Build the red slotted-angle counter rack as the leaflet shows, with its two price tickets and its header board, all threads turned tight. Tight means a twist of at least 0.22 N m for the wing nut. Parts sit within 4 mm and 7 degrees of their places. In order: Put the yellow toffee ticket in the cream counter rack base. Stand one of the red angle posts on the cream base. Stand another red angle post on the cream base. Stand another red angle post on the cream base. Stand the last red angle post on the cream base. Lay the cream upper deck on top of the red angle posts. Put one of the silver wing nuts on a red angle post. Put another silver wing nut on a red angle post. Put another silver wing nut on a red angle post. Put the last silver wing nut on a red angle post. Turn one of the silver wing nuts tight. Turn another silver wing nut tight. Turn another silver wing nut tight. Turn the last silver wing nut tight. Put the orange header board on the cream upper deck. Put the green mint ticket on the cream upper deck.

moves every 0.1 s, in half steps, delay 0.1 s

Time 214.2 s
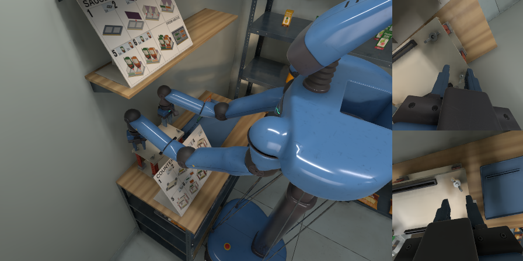C547 R463738485500600501557500582034e539694465 L430738436499600500405499468034e496700394

hold
hold
hold
R502494499 L500494500
R502484499e498482501 L500482500e500484500
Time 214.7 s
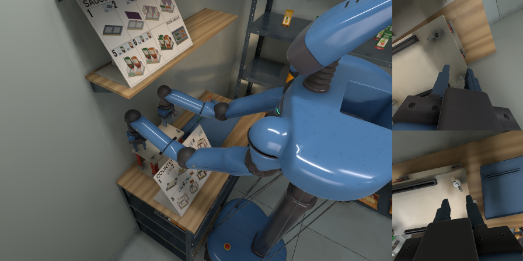C547 R463738485500600501557500582034e539694465 L430738437499600500406499465034e496700394

R500468500e498464501 L502468499e500466500
R500454500e498454501 L502454499e500456500
R503446501e498454501 L502446499e498454501
R502446499e498454501 L502446499e497454502
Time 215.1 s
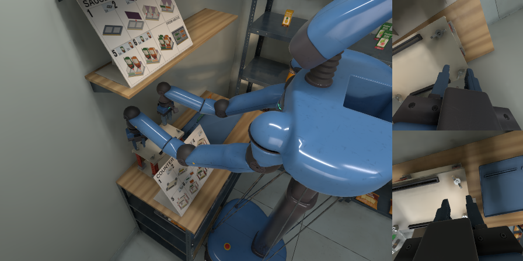C547 R463730485500600500557500582034e539685465 L430730436499600500406499465034e495691394

R502454499e498456501 L500454500e498456501
R502458499e500456500 L500458500e500458500
R500458500e500456500 L500458500e500456500
R500464500e500456500 L500464500e500458500
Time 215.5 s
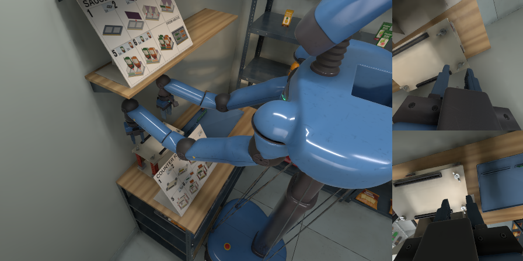C547 R463719485500600500557500582034e539675465 L430719436499600500406499465034e495681394

R502478499e500468500 L502478499e502470499
Re500488500 Le502490499
L500500500
hold
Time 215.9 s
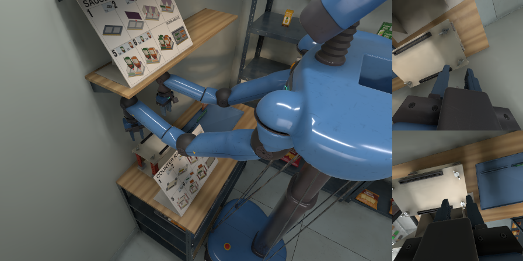C547 R463716485500600500557500582034e539672465 L431716436499600500406499465034e496677394

R498498501
hold
R507506496 L508504495
R520520487 L520520487
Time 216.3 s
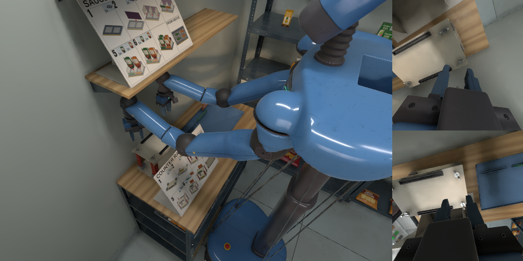C547 R463717485500600501557500582034e540672464 L431717436499600500406499465034e496678394

R535540477499500498500 L536540479500498500500
R549556469 L550556470
R555564464 L557564466501498497500
R555564467 L555564467
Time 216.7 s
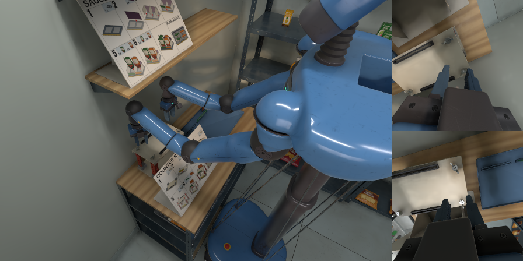C547 R471726479500600500557500582034e549685460 L439727431500600500407500464034e505690388

R543556475 L544556472
R529544482 L530544480
R515528490 L515528490
R505514497 L505512497
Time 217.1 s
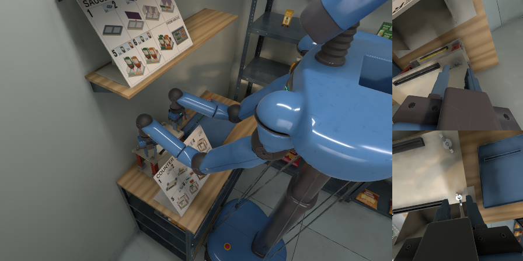C547 R479737474500600500557500582034e556693458 L447738426500600500407500464034e512697383

hold
hold
R502498499
R502498499500502500466 L498498504500498500466
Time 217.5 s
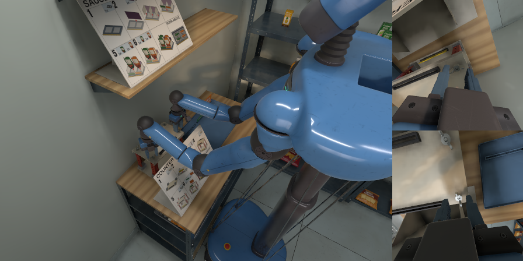C547 R479739474500600500557500582034e556693458 L447739426501600500407501464034e513697383

L491500508
L481502515
L473504520
L470502524
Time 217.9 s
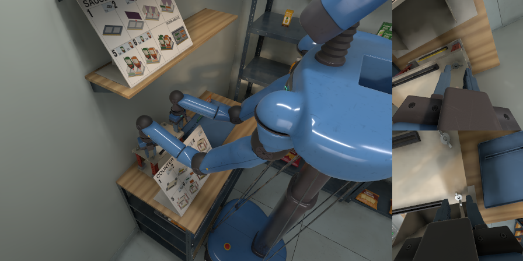C547 R480738474500600500558500582021e556693457 L445739428501600500407501463014e509694385

L474502522
L479506516
R497500495 L488518508499500503500
R492502491 L508522502
